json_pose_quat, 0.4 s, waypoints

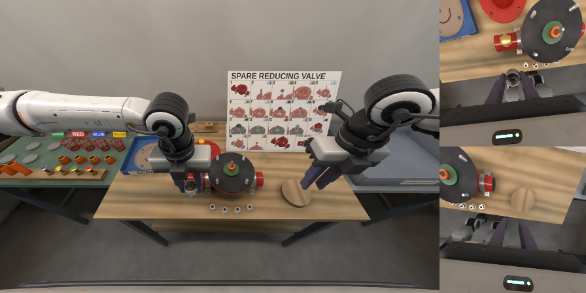R 346 -261 187, 0 0 -100, 0 -100 0, 33. L 351 85 157, 0 0 -100, 0 -100 0, 40. Base. Head 0 48. Camera 149 0 563, 67 0 -74, 0 -100 0
{"right": {"position": [0.346, -0.261, 0.187], "rotation": [0.000, -1.000, 0.000, -0.001], "gripper": 0.033}, "left": {"position": [0.351, 0.085, 0.157], "rotation": [0.001, 1.000, -0.001, 0.000], "gripper": 0.040}, "base": [0.000, 0.000, 0.000], "head": [0.001, 0.837]}

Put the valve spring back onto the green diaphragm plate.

{"right": {"position": [0.347, -0.261, 0.187]}, "left": {"position": [0.396, 0.027, 0.190], "gripper": 0.035}}
